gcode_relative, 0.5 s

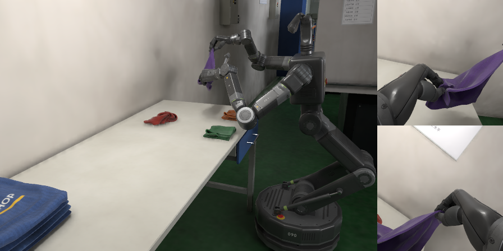R 597 -43 1198, 66 11 -74, 73 12 67, 0, tips 15 42 124, 22 52 126, 3 47 125, -13 47 122, -28 49 109. L 578 96 1043, 39 -73 -56, -92 -33 -21, 0, tips 14 -41 124, 22 -55 127, 4 -57 125, -12 -48 121, -28 -50 109. Base. Camera -92 1843 1405, 39 -86 -33, -91 -41 -3

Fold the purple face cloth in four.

T1 G91 G1 X-0.6 Y-0.4 Z-0.2 A0.0 B0.0 C0.0 S0.3
T2 G91 G1 X0.1 Y-1.3 Z-1.4
